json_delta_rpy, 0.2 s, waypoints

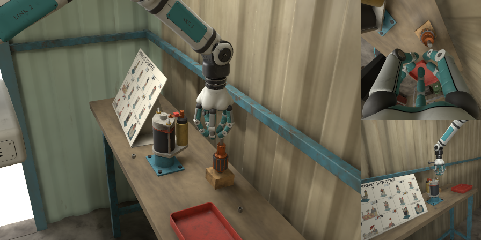R 700 15 204, 0 0 -100, -7 -100 0, 27, tips 0 -21 146, 20 -7 147, 13 18 146, -12 17 146, -20 -7 146. Camera 133 -825 757, 42 78 -45, 88 -47 0

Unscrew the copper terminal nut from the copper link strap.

{"arm": {"position": {"x": -2.4, "y": 54.1, "z": 25.0}, "rotation": {"roll": 0.3, "pitch": 0.6, "yaw": -19.5}, "thumb": {"thumb_x": 0.0, "thumb_y": 0.2, "thumb_z": -0.1}, "index": {"index_x": 0.1, "index_y": -0.1, "index_z": 0.1}, "middle": {"middle_x": 0.0, "middle_y": 0.1, "middle_z": 0.0}, "ring": {"ring_x": 0.1, "ring_y": -0.1, "ring_z": 0.0}, "little": {"little_x": -0.1, "little_y": -0.1, "little_z": 0.0}}}
